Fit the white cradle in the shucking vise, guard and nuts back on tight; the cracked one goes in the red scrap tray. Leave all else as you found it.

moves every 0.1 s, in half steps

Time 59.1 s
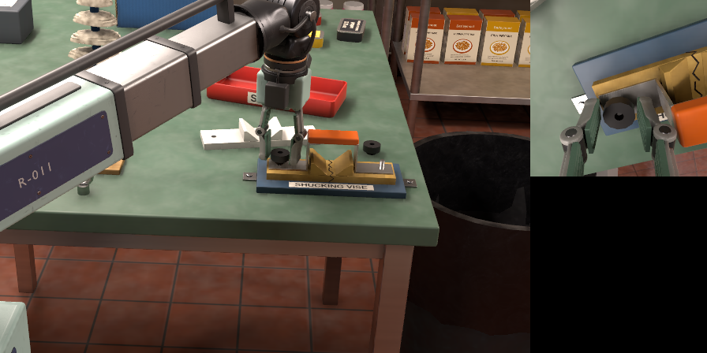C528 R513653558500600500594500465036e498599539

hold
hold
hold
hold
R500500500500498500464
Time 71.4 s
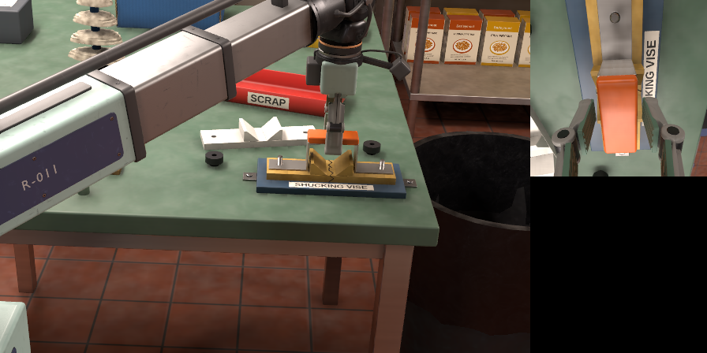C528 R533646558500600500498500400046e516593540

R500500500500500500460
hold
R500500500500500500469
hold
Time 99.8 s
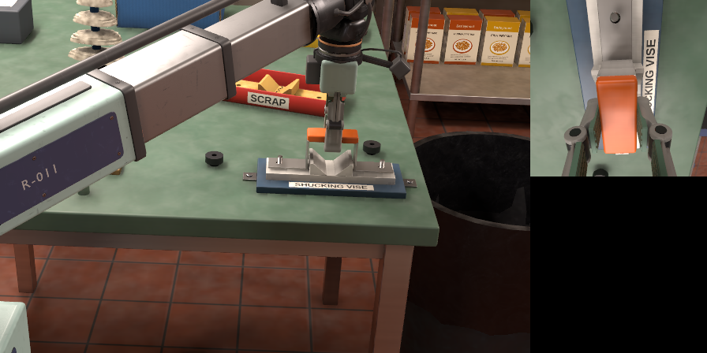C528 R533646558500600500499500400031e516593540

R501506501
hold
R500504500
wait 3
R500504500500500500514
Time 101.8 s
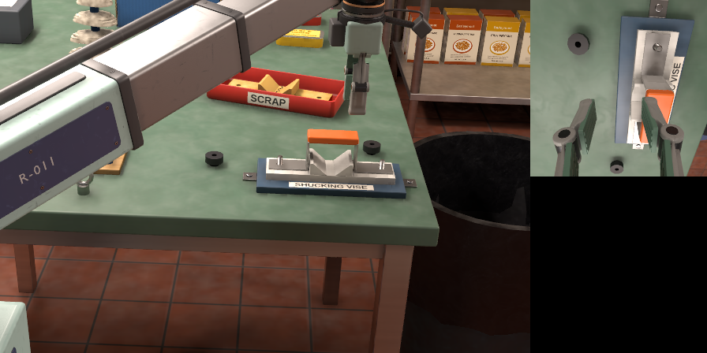C528 R543635572500600500509500400045e525583552

R564542590500480500500
R551570573501480499500
R535584549501482499500
R520582528500484500500
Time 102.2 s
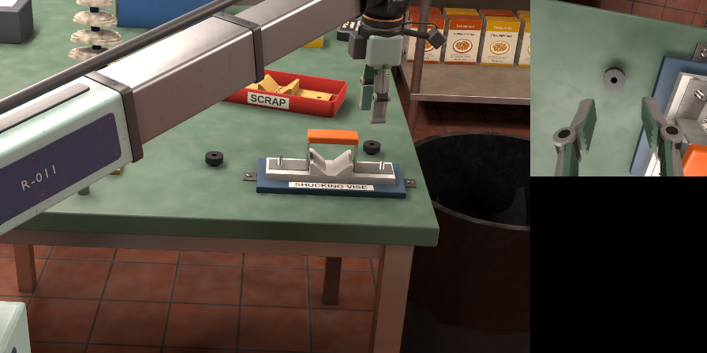C528 R551646584500600500520500402045e534591565

R509560513
R502534506
R501514501501498499500
R500504500
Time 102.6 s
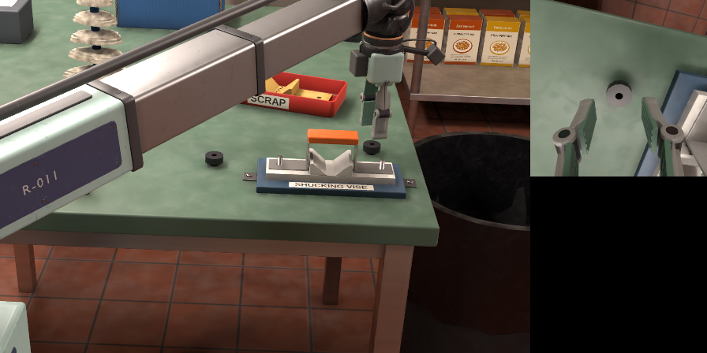C528 R552652585500600500524500403045e535598567

hold
hold
R500520500500500500512
R501540499
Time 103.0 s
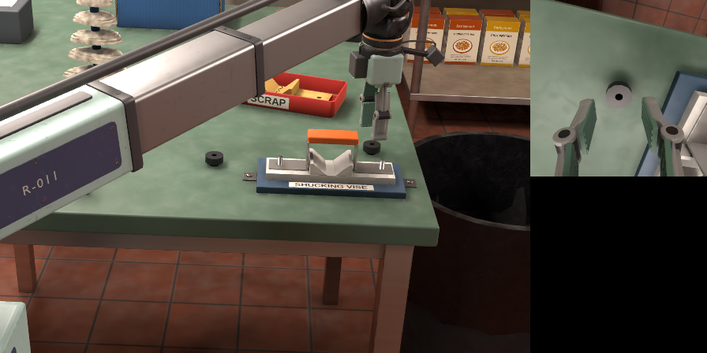C528 R552653585500600500524500403045e535598566

R501552499
R501548499
R500532500
hold
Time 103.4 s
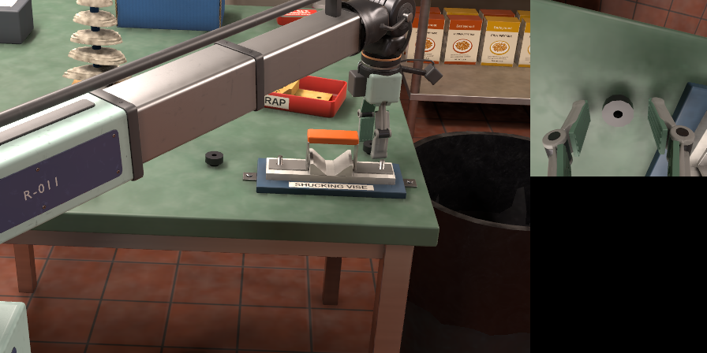C528 R552661584500600500524500403057e535605566

hold
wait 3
R500500500500500500460
R500500500500500500460
R500500500500500500460
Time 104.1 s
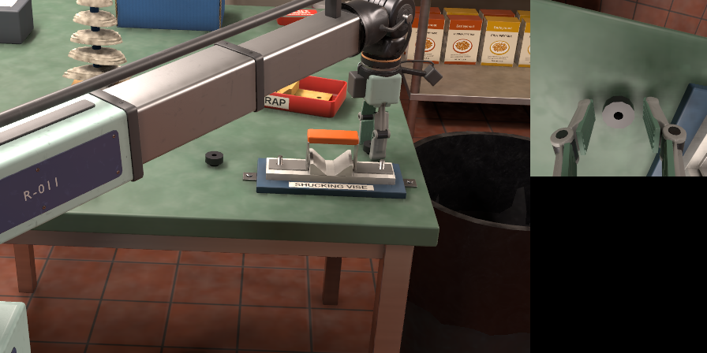C528 R552661585500600500524500403037e535606566

R500500500500500500463
hold
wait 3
R500478500500496500500
R500454497500492500500
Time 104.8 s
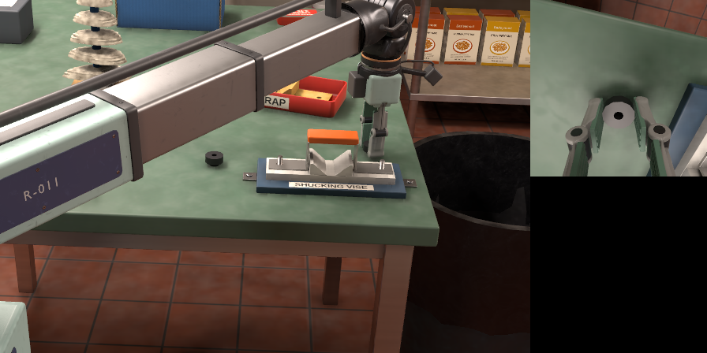C528 R552660585500600500524500403029e535605566

R500426484500486500500
R501412467500482500500
R502420439500480500500
R502438415500478500500
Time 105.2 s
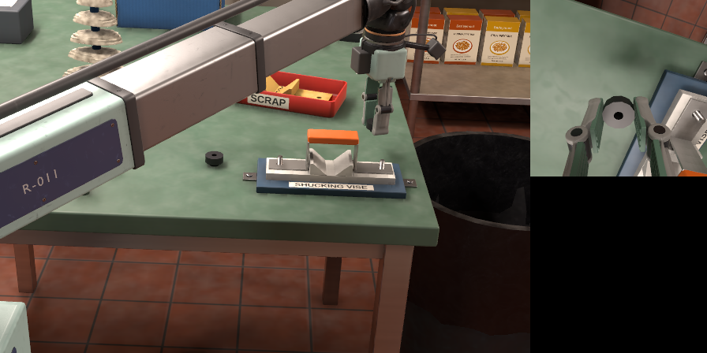C528 R552647580500600500533500406029e535594562

R502466397500478500500
R502484394499478501500
R502496405499482501500
R503500425500486500500
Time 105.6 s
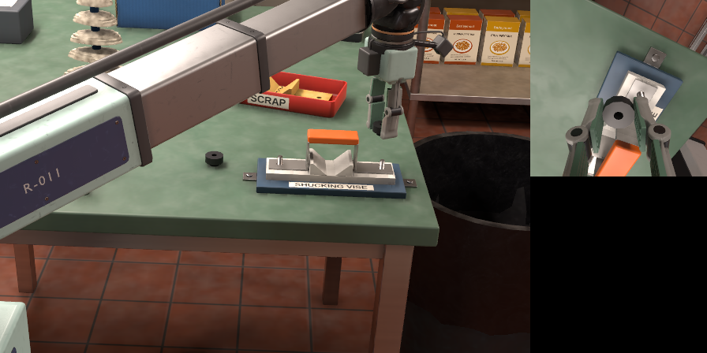C528 R553643563500600500544500410029e535590547

R503500455499492499500
R501500477
hold
hold
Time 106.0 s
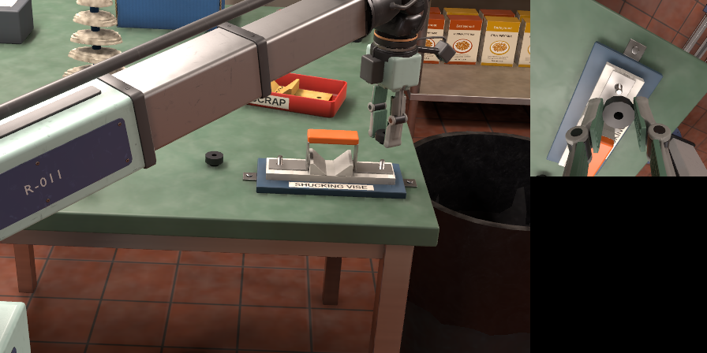C528 R553643558500600500547500412029e534590541

hold
hold
R500518500
R500536500
R500544500
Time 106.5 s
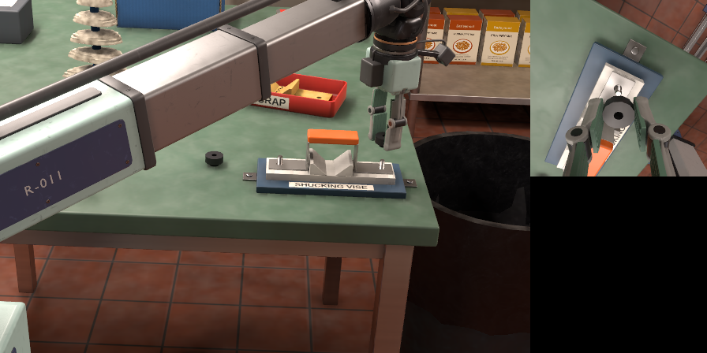C528 R553645557500600500547500412029e534592541

R500542500
R500534500
R500530500500508500500
R500520500500550500500
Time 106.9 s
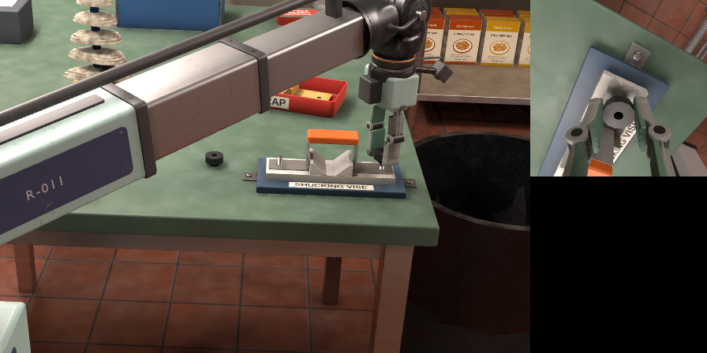C528 R553652558500600500547500412029e534598541

R500512500500598500500
R499504501500634500500
R500502500500650500500
R500502500500656500500
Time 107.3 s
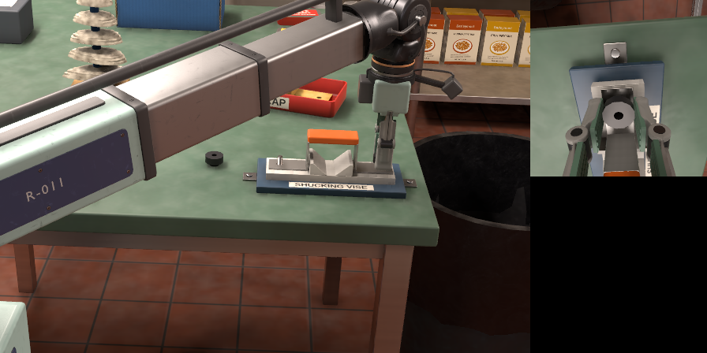C528 R553653558500600500485500401029e534599541

R500502500500658500500
R500502500500658500500
R500502500500656500500
R500502500500656500500
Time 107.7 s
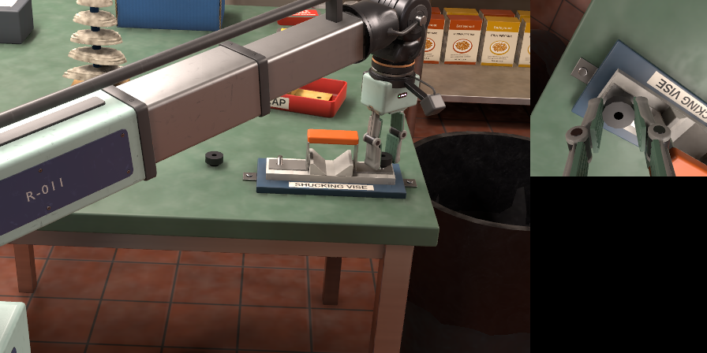C528 R553653558500600500414500450029e534599541

R500502500500658500500
R500502500500658500500
R500502500500658500500
R500502500500658500500
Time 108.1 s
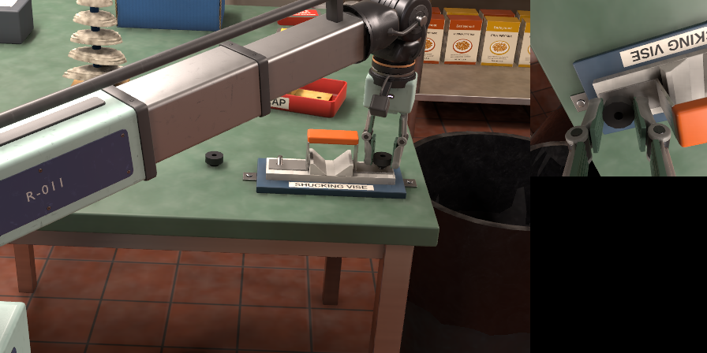C528 R553653558500600500407500536029e535599541

R500502500500658500500
R500502500500658500500
R500502500500658500500
R500502500500658500500
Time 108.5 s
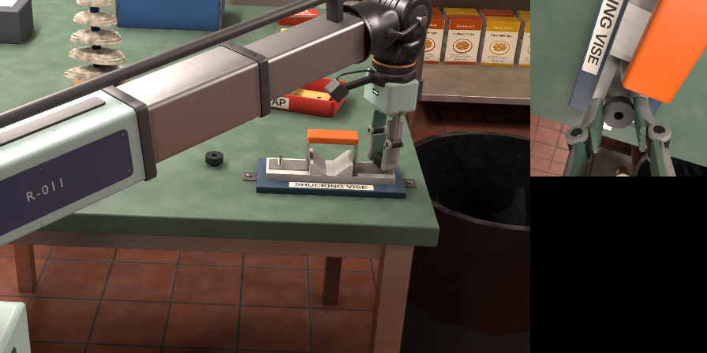C528 R553653558500600500470500595029e535599541

R500502500500658500500
R500502500500656500500
R500502500500656500500
R500502500500658500500
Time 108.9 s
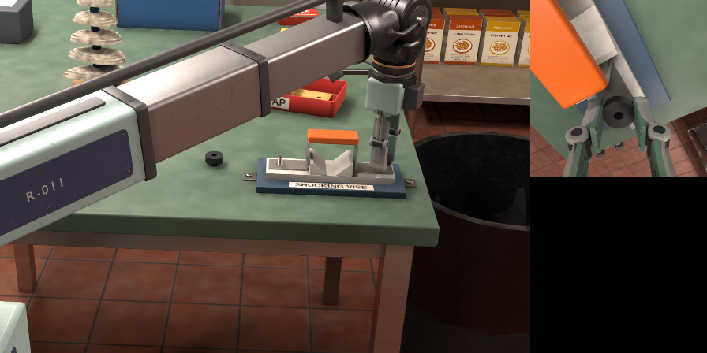C528 R553653558500600500556500583029e535599541

R500502500500658500500
R500502500500658500500
R500502500500658500500
R500502500500658500500
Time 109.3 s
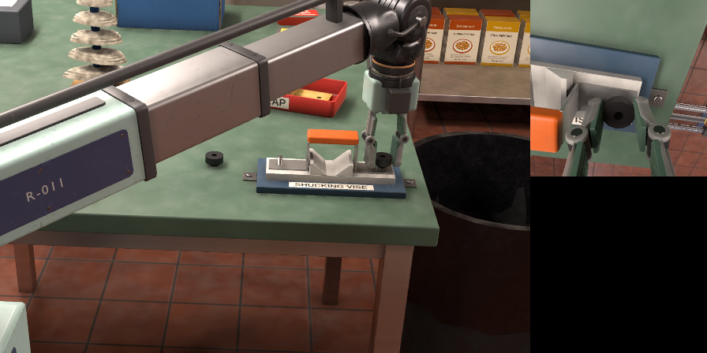C528 R553653557500600500600500508029e534599541

R499502501500650500500
R500502500500608500500
hold
R500502500500522500500
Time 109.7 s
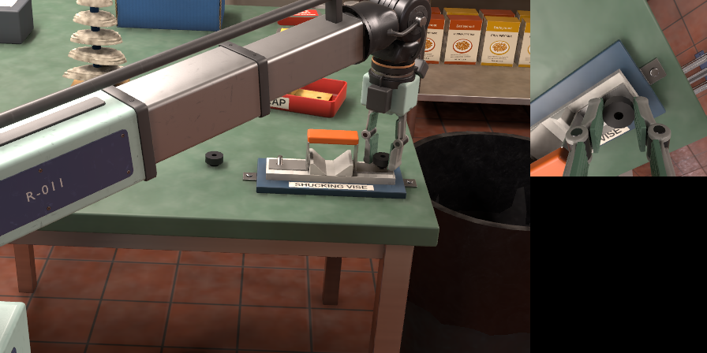C528 R553653557500600500583500444029e534599541

hold
hold
hold
R500500500500496500510
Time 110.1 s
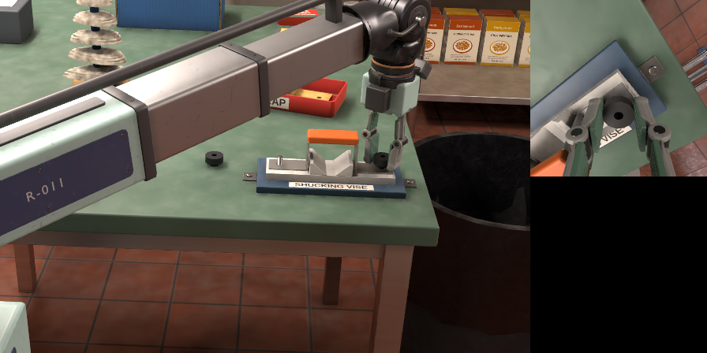C528 R553653557500600500581500441029e534599541

R500498500500486500507
R500498500500444500500
R500498500500398500500
R500500500500364500500
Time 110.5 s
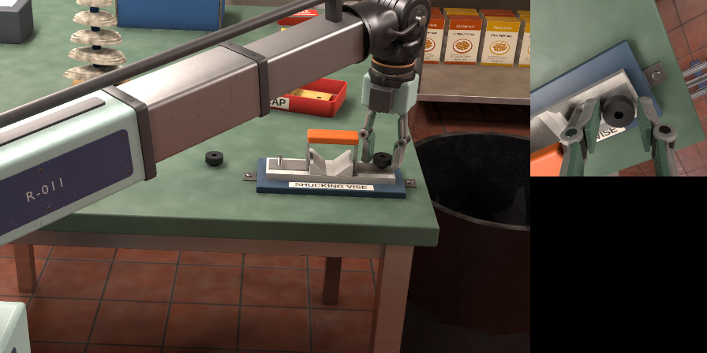C528 R553653557500600500593500464036e534599541

R500500500500350500500
R500500500500346500500
R500500500500344500500
R500500500500344500500
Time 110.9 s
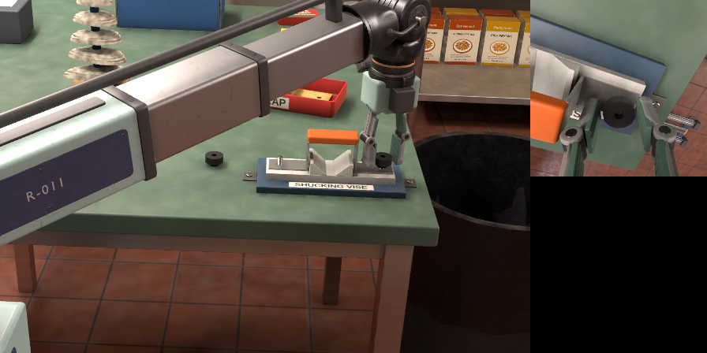C528 R553653558500600500588500547036e534599541

R500500500500342500500
R500500500500342500500
R500500500500342500500
R500500500500344500500
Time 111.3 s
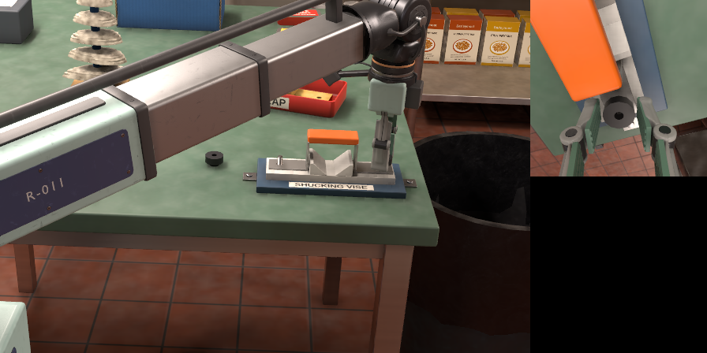C528 R553653558500600500518500598036e534599541

R500500500500344500500
R500500500500344500500
R500500500500344500500
R500500500500344500500
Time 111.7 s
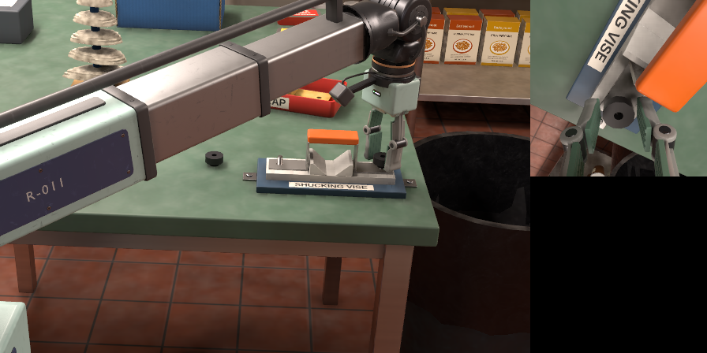C528 R553653558500600500435500576036e534599541

R500500500500344500500
R500500500500342500500
R500500500500342500500
R500500500500342500500
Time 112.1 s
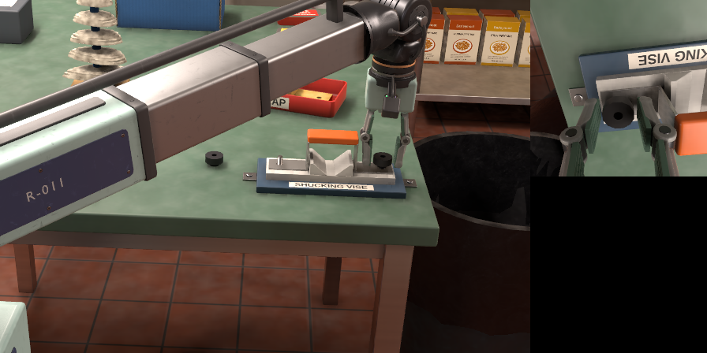C528 R553653557500600500400500497036e535599541

R500500500500344500500
R500500500501344499500
R500500500501344499500
R500500500501344499500
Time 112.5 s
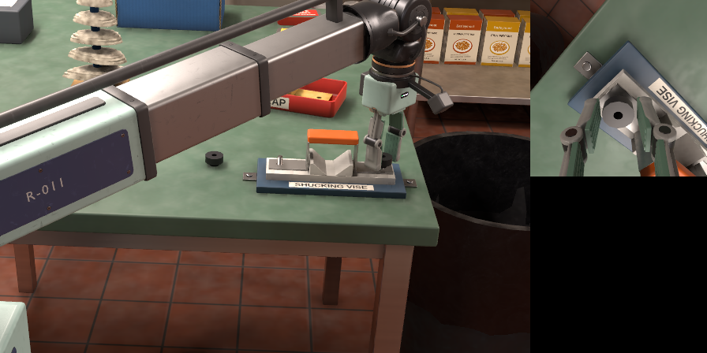C528 R553653558500600500440500420036e534599541

R500500500500344500500
R500500500500344500500
R500500500500350500500
R500500500500392500500
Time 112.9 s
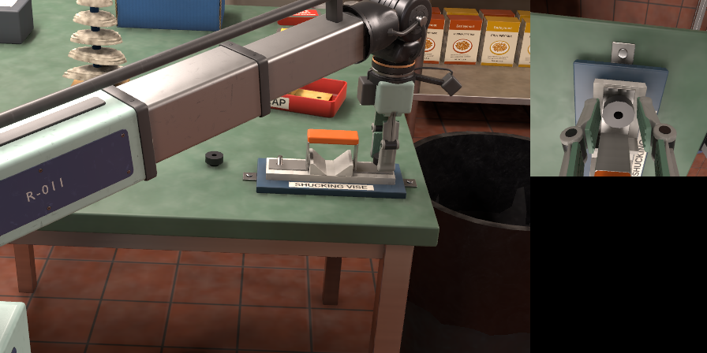C528 R553653558500600500523500403036e534599541

R500500500500440500500
hold
hold
hold
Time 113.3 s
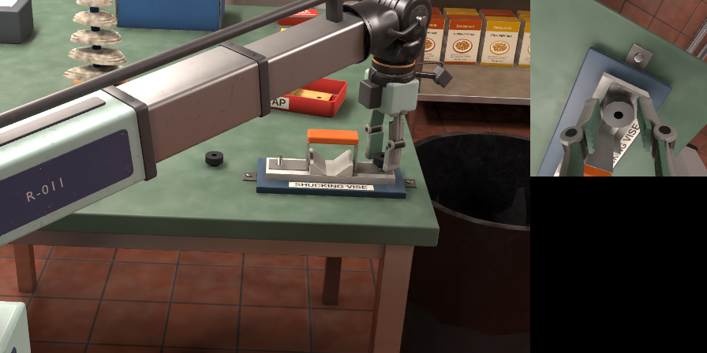C528 R553653558500600500548500412036e535599541

hold
R500500500500504500464
R500500500500514500500
R500500500500554500500
R500500500500600500500
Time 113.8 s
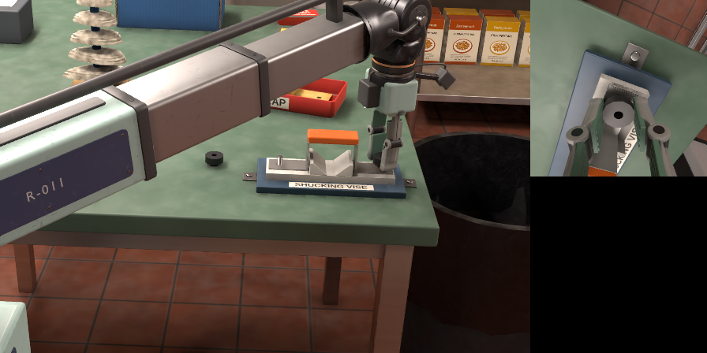C528 R553653558500600500533500406028e535599541

R500500500500636500500
R500500500500650500500
R500500500500656500500
R500500500500656500500
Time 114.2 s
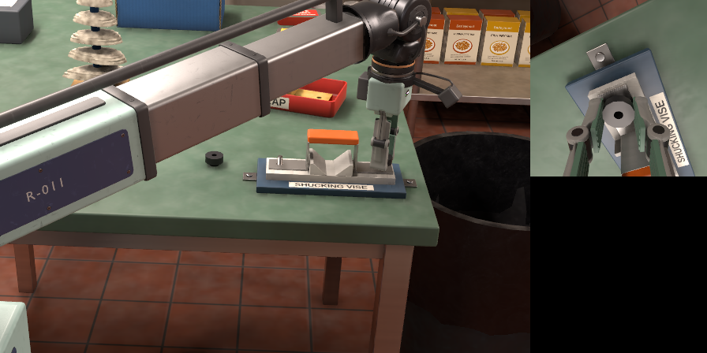C528 R553653558500600500452500412028e534599541

R500500500500658500500
R500500500500656500500
R500500500500658500500
R500500500500656500500
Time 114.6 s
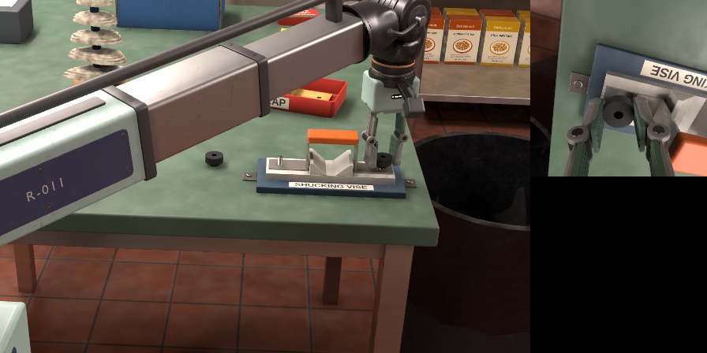C528 R553653558500600500401500483028e534599541

R500500500500658500500
R500500500500656500500
R500500500500656500500
R500500500500656500500
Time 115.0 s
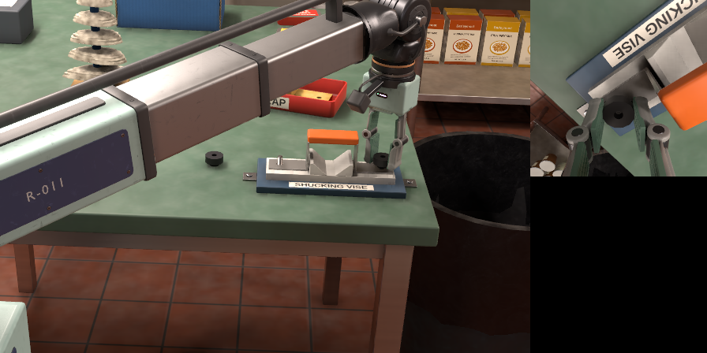C528 R553653558500600500425500566028e534599541

R500500500500658500500
R500500500500658500500
R500500500500658500500
R500500500500656500500
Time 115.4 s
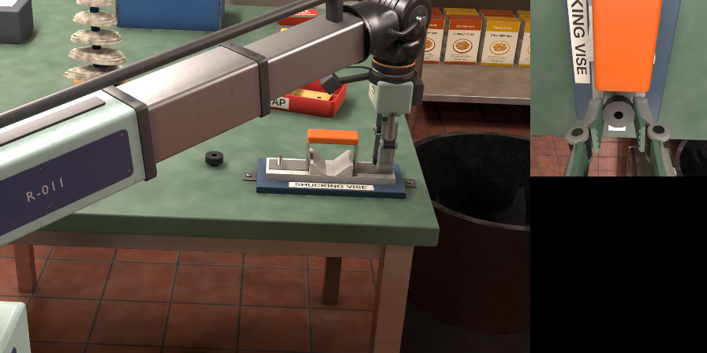C528 R553653558500600500504500600028e534599541

R500500500500656500500
R500500500500656500500
R500500500500658500500
R500500500500658500500
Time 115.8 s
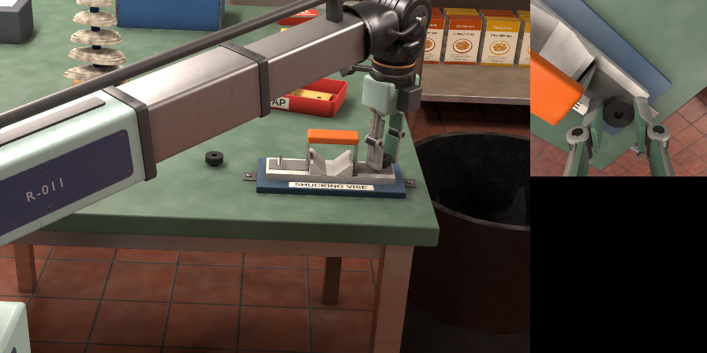C528 R553653558500600500580500559028e535599541

R499500501500658500500
R499500501500656500500
R500500500500656500500
R500500500500648500500
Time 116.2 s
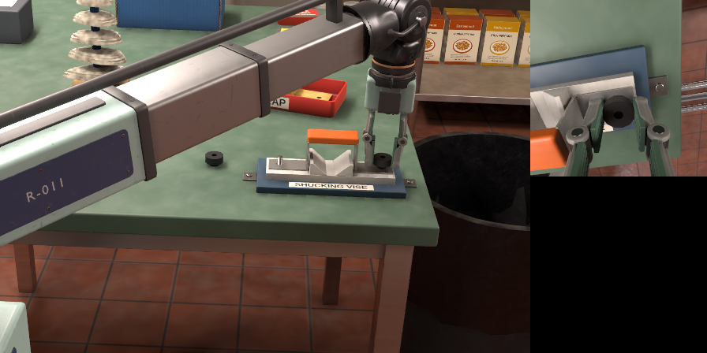C528 R553653557500600500597500475028e534599541

R500500500500608500500
R500500500500560500500
hold
hold
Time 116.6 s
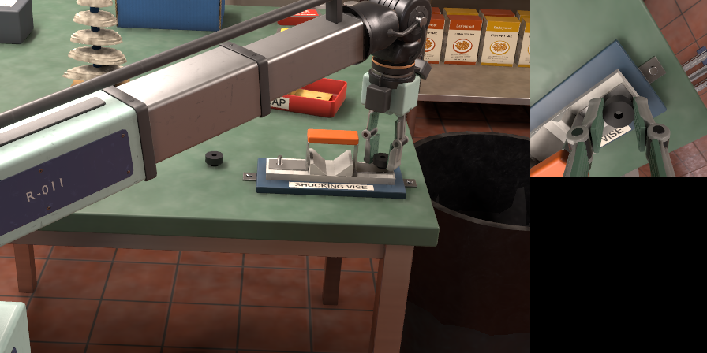C528 R553653557500600500581500442028e534599541

hold
hold
R500500500500498500510
R500500500500486500508
R500500500500446500500
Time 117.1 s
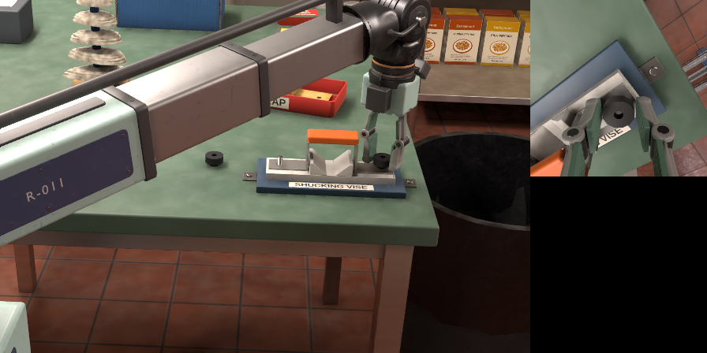C528 R553653558500600500584500445037e534599541

R500500500500398500500
R500500500500364500500
R500500500500350500500
R500500500500346500500
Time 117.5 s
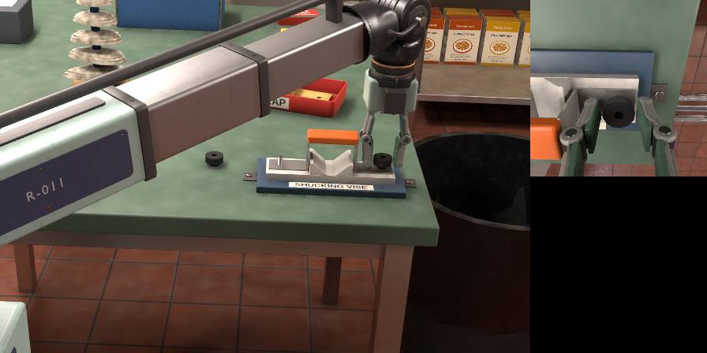C528 R553653558500600500599500516036e534599541

R500500500500344500500
R500500500500344500500
R500500500500342500500
R500500500500342500500
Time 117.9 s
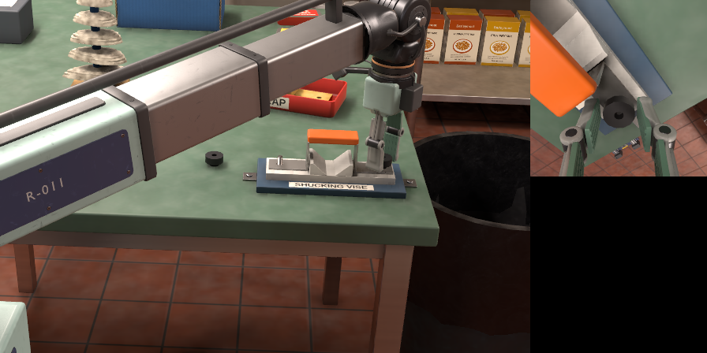C528 R553653558500600500550500587036e534599541

R500500500500342500500
R500500500500344500500
R500500500500344500500
R500500500500344500500
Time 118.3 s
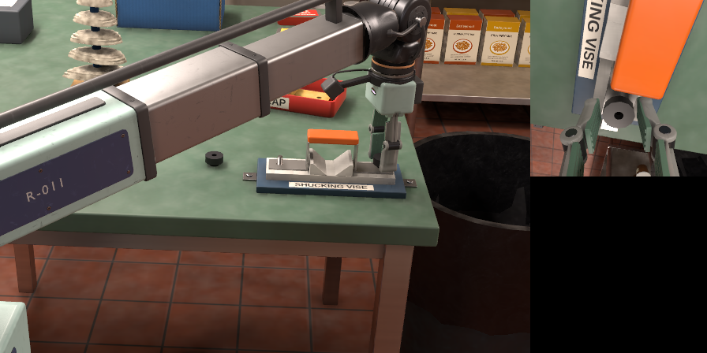C528 R553653558500600500464500593036e534599541

R500500500500344500500
R500500500500344500500
R500500500500344500500
R500500500499342499500
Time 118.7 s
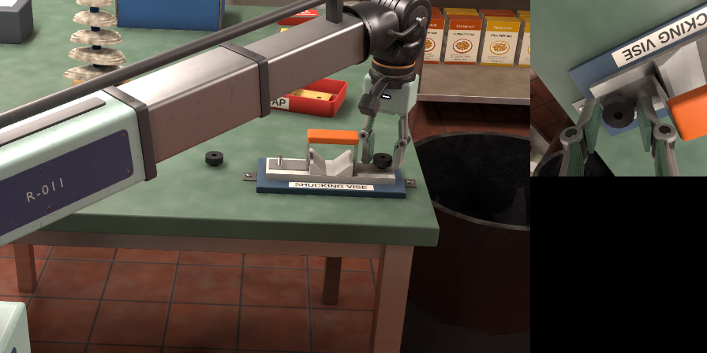C528 R553653558500600500405500530036e534599541

R500500500499342499500
R500500500500344500500
R500500500500344500500
R500500500500344500500
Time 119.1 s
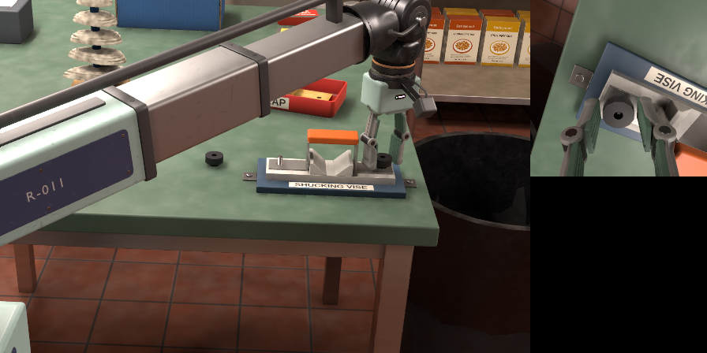C528 R553653558500600500417500445036e534599541

R500500500500342500500
R500500500500344500500
R500500500500344500500
R500500500500344500500
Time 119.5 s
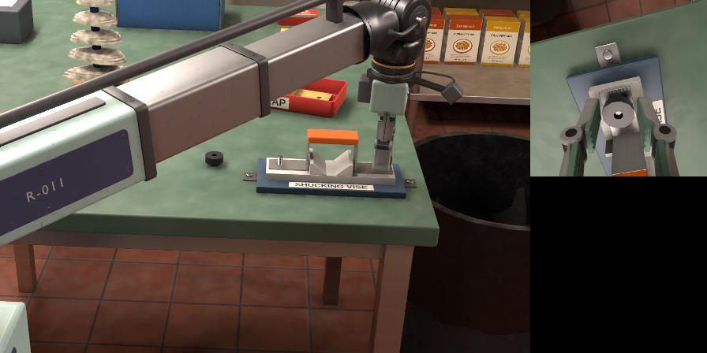C528 R553653558500600500491500400036e535599541

R500500500500350500500
R500500500500392500500
R500500500500440500500
hold
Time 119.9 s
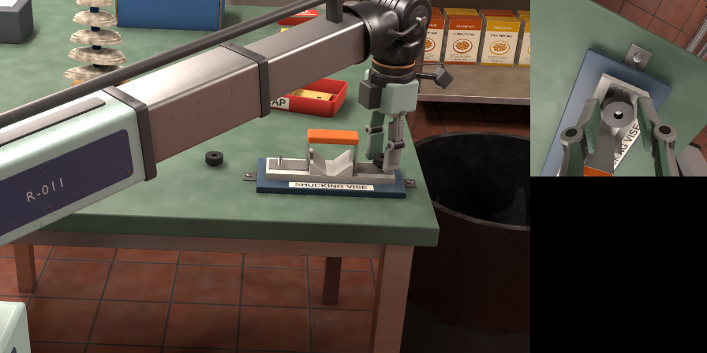C528 R553653558500600500547500412036e535599541

hold
hold
hold
R500500500500504500464
R500502500500514500500
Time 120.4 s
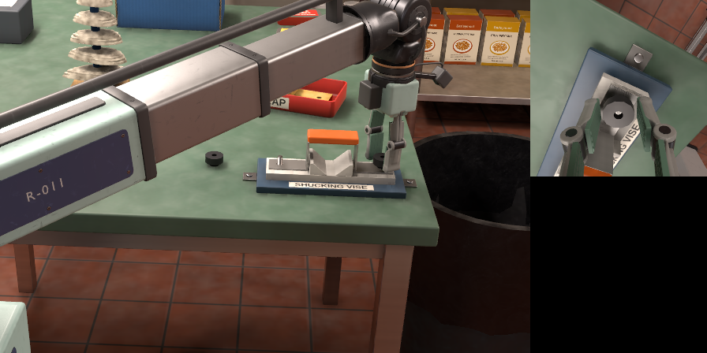C528 R553653558500600500547500412031e535599541

R500502500500556500500
R500502500500600500500
R500502500500636500500
R500502500500650500500
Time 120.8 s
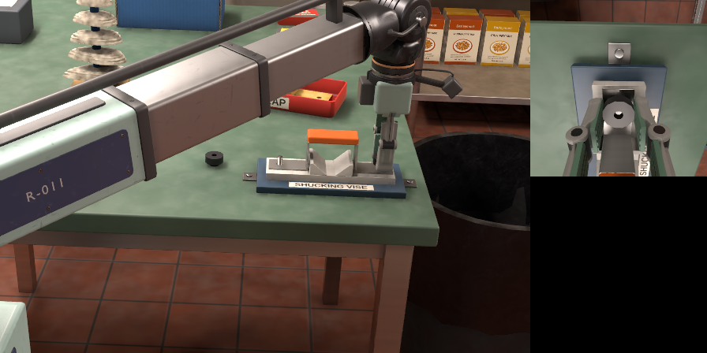C528 R553653558500600500494500400028e535599541

R500502500500656500500
R500502500500656500500
R500502500500656500500
R500502500500656500500
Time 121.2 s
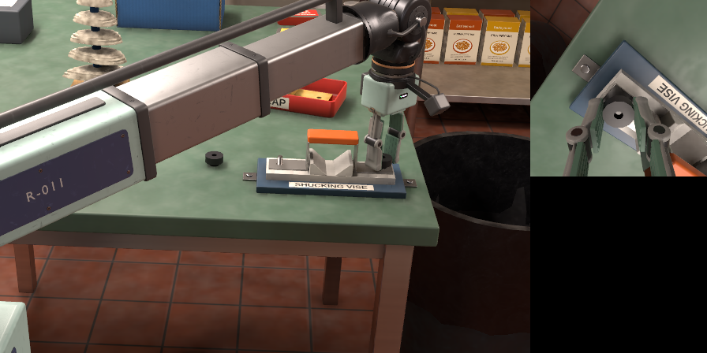C528 R553653558500600500419500442028e534599541

R500502500500658500500
R500502500500658500500
R500502500500658500500
R500502500500656500500
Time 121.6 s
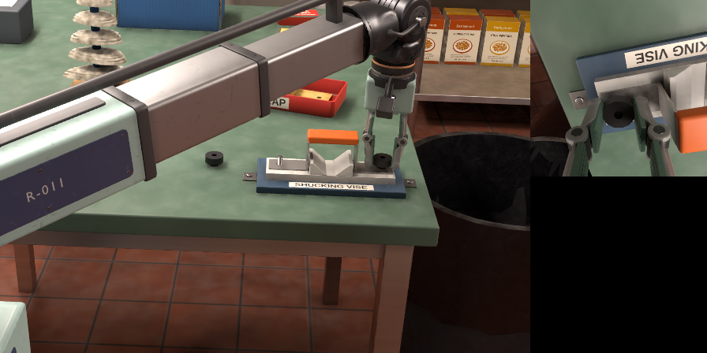C528 R553653558500600500404500527028e534599541

R500502500500656500500
R500502500500656500500
R500502500500656500500
R500502500500658500500
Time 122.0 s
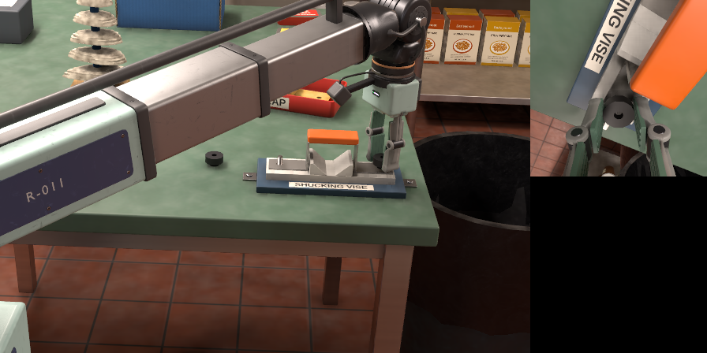C528 R553653558500600500460500592028e534599541

R500502500500658500500
R500502500500658500500
R500502500500656500500
R500502500500656500500
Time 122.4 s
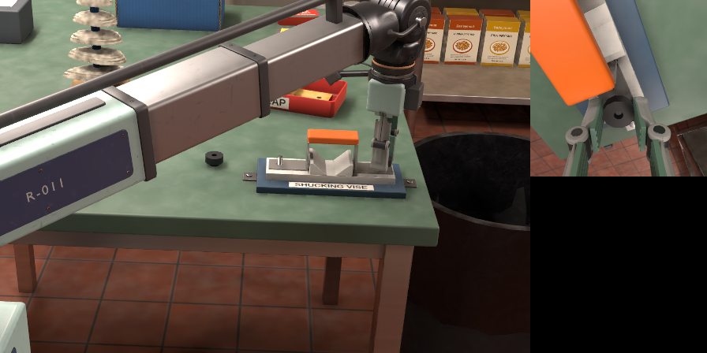C528 R553653558500600500547500588028e534599541

R500502500500656500500
R500502500500658500500
R500502500500658500500
R500502500500658500500
